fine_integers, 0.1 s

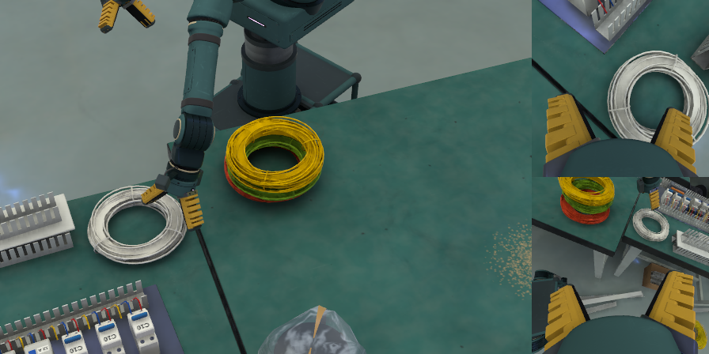R 490 -32 219, 31 69 -66, 93 -8 35, 87. L 764 379 87, 50 5 -87, 10 -100 0, 87. Camera 1498 1326 1443, -51 -47 -72, -67 74 -1
49041,-3214,21865,-18064,-19258,-11322,8701,76439,37906,8690,-30089,-1500,-8027,8683

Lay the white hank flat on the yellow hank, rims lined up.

49037,-3215,21862,-18063,-19258,-11322,8699,77389,37864,6490,-30087,-1501,-8033,8630
